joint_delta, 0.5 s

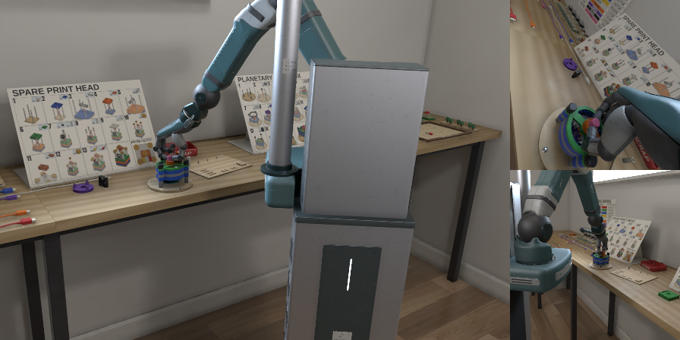R joints -68 26 121 -4 0, 240 487 75, 0 0 -100, 38 93 0, 7, tips 17 30 106, 19 59 109, 6 44 74. Torso joints 610. Base. Camera -1191 221 558, 94 1 -33, 2 -100 4

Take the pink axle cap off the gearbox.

R500500501500500493t501515493i502486490m500500494 B500500500
